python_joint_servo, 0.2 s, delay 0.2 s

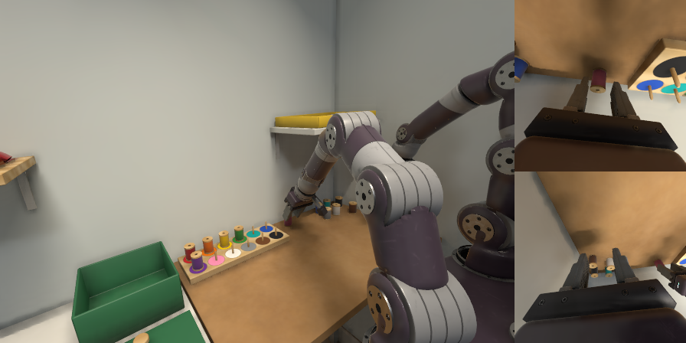R joints 17 -10 6 131 10 34 -26, 361 -260 934, 35 0 -94, -1 100 -1, 44. L joints -28 23 27 79 -34 24 52, 569 -26 854, 55 -4 -83, 8 100 1, 41. Torso joints 539. Base. Camera -58 519 1246, 81 -52 -25, -55 -83 -7
right.servo_j([0.303, -0.181, 0.113, 2.281, 0.179, 0.592, -0.449])
right.gripper.move(0.044)
left.servo_j([-0.490, 0.397, 0.473, 1.381, -0.601, 0.414, 0.905])
left.gripper.move(0.041)
torso.move(0.539)
base.move(0.000, 0.000, 0.000)

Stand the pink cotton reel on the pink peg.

left.servo_j([-0.476, 0.473, 0.464, 1.321, -0.599, 0.401, 0.894])
